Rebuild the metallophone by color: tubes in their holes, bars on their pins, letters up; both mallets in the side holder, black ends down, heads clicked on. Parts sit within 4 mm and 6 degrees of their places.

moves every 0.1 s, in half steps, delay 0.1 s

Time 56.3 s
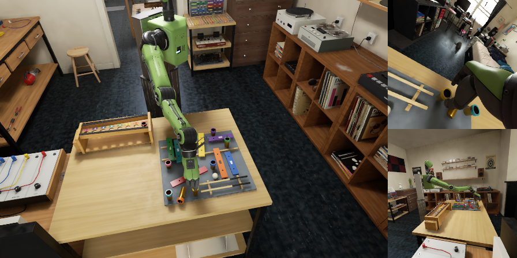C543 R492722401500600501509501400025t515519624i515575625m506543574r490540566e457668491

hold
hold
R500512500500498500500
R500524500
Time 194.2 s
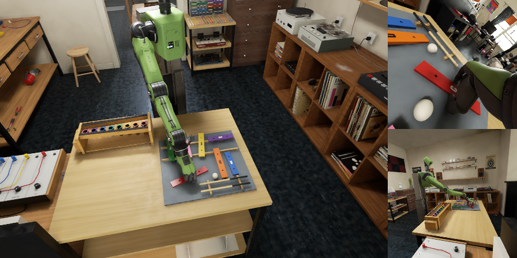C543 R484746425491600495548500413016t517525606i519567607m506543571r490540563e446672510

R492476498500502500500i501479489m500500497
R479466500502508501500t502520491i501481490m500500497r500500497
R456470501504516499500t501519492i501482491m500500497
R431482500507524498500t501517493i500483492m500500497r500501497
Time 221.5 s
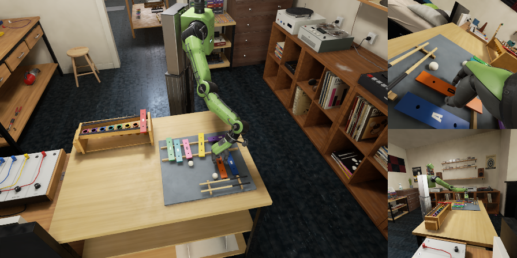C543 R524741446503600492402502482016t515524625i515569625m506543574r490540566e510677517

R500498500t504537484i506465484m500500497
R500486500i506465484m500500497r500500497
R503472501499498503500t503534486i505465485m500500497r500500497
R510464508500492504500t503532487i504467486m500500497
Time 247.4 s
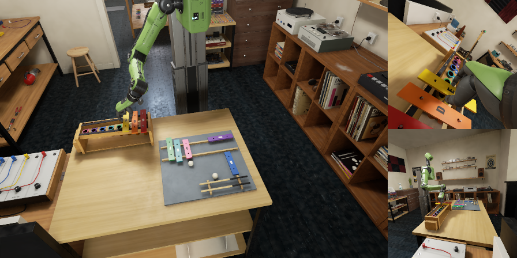C543 R397709498496600504402496482014t516527624i516568625m507545562r490543556e409656574

R500514502
hold
hold
Rt503523492
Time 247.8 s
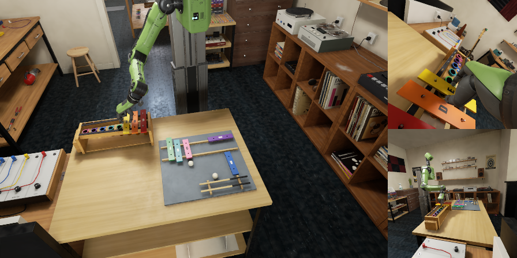C543 R397712498497600503402497482014t516527624i516568625m507545562r490543556e410657575

hold
hold
Ri503476492
hold
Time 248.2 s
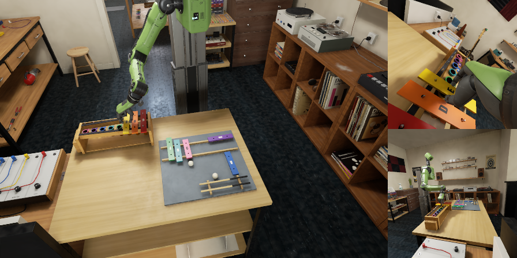C543 R397712498497600503402497482014t517528624i516568625m507545562r490543556e410657575

hold
Rt501512497i501487497
Rt500501500i500500501
Rt500498500i500501500
Rt500497500i500502500
Rt500497500i500502499
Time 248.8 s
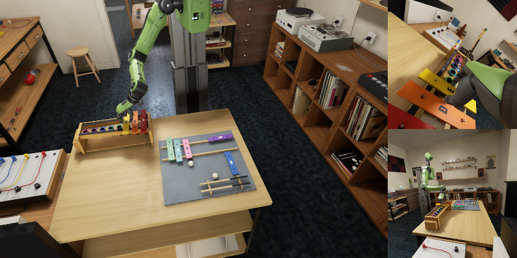C543 R397712498497600503402497482016t517526624i516571626m507545562r490543556e410657575

hold
hold
Rt500497500i500498500
R502492500
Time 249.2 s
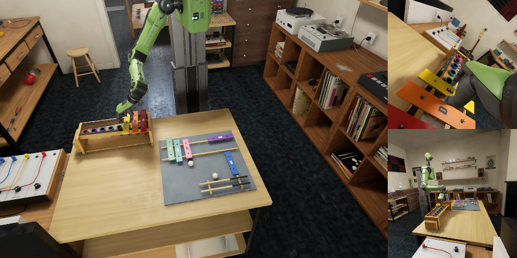C543 R397712498497600503402497482018t517525624i516572625m507545562r490543556e410657575

R502480500500500502500
R510466500
R520458501502498502500t499498500i500501500m500499505r500498504
R540460502502494498500m500499506r500499505
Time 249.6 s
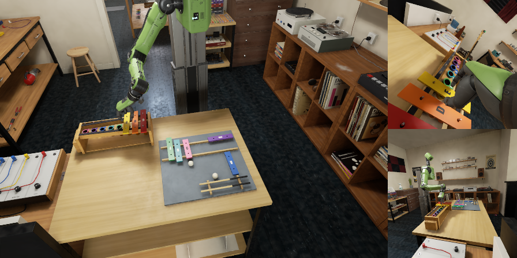C543 R398707498495600502402496482020t517523624i516570625m507545563r490543556e409656575

R564474508501490492500t499499500m500500506r500499505
R575486512502486490500m499500506r500499506
R571492511502488490500m499500506
R550496506501492492500r500499504
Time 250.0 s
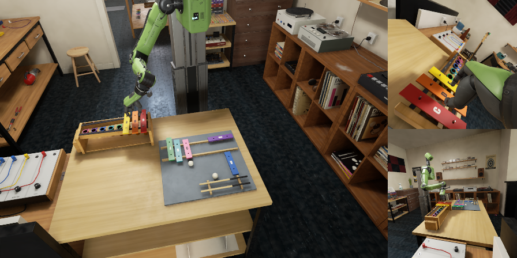C543 R412701500500600503404501474021t516522624i516571625m506544571r490541563e411658576

R524498502501496496500i499500500m500500502
Rm500500501
hold
hold
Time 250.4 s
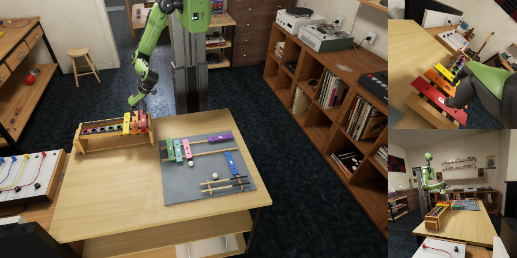C543 R416701501503600504404504471021t516522624i515572625m506544574r490541566e414660576

hold
B500500501
B500500510
B500500527
R502500498 B500500545
B500500557
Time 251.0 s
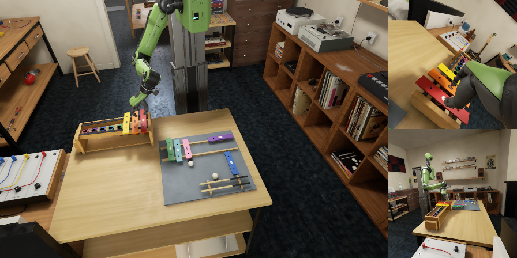C543 R421701499503600504405504468021t516522624i515572625m506544574r490541566e416660574

B500500563
B500500561
B500500552
B500500537
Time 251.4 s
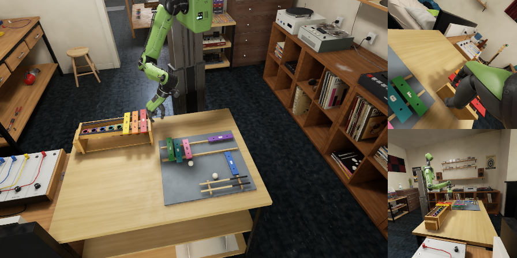C543 R446701488502600504413504452021t516522624i515572625m506544574r490541566e427660561

B500500519
hold
R497500501
hold
